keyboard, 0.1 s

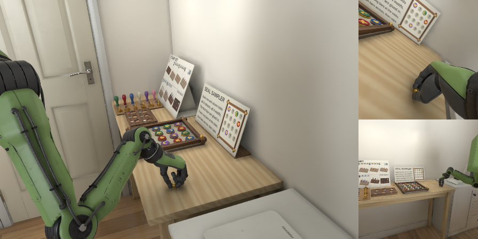R -53 546 753, 0 100 0, 95 0 30, 8, tips 15 32 125, 24 55 126, 7 55 126, -10 40 65. Base. Camera 561, -3 39 92, 100 7 0

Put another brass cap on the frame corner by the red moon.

> r9 e1 x8 ring 0 0 -1
